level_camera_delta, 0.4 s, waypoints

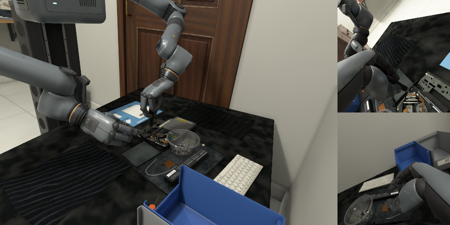R -83 318 511, 72 50 48, 55 -1 -83, 8, tips 17 29 123, 25 64 125, 6 44 75, -13 40 67. L -41 335 676, 1 100 -5, 80 2 60, 8, tips 16 -34 123, 24 -57 124, 6 -59 124, -14 -43 56. Base. Camera 960, 3 44 90, 100 -7 0

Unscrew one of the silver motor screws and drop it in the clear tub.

R501501500500499500501t500500500i500500500m500500500r500500500 L504500502497602503492t505465483i499518492m500520488r500500500 B500500500
